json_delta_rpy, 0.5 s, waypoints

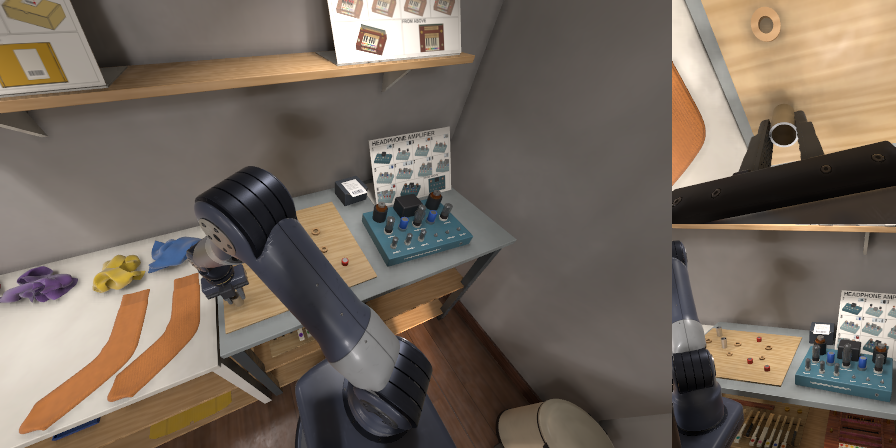R 442 287 896, 0 0 -100, 6 -100 0, 27. Base. Camera 16 125 1567, 65 -26 -72, -37 -93 0

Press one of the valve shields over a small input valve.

{"arm": {"position": {"x": -2.0, "y": -69.1, "z": 48.8}, "rotation": {"roll": 0.1, "pitch": -0.1, "yaw": 0.0}, "grip": 0.14}, "base": {"forward": -0.1, "left": 0.6, "turn_left": 0.0}}
